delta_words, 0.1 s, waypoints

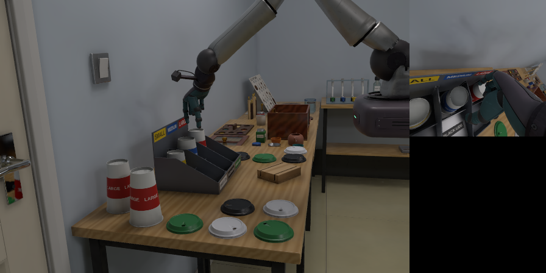R -53 238 1261, 0 100 1, -45 -1 89, 53, tips 15 0 124, 15 93 125, 6 43 74, -10 41 66, -22 39 60. Base. Camera 427, -1 22 97, 100 5 0

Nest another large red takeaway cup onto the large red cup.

R left 13 down 5 near 93 tipaway 0 open 1t499500500i500500500m500500499r500500500l500500499 B500500500
